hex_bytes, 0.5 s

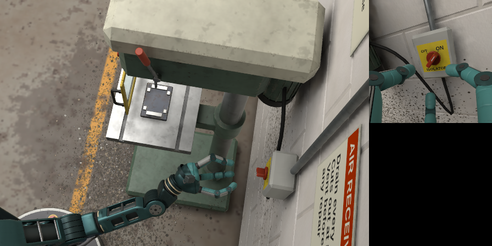R 176 1509 379, 99 -6 10, 11 69 -71, 56, tips 0 -36 152, 31 18 152, -31 18 153. Camera 2753, 3 94 34, 100 -3 0

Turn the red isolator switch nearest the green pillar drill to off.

80A80C8357D17FF81EA398008198007E67EF8008207EF800
